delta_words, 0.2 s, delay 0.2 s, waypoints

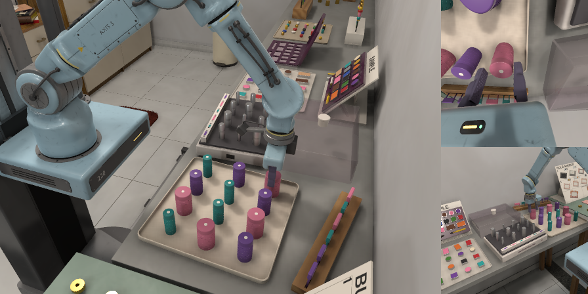R 134 562 654, 0 100 0, 27 0 96, 49. Camera 633, 0 61 79, 100 0 0

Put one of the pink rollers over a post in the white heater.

R left 1 down 16 near 2 tipaway 0 close 49
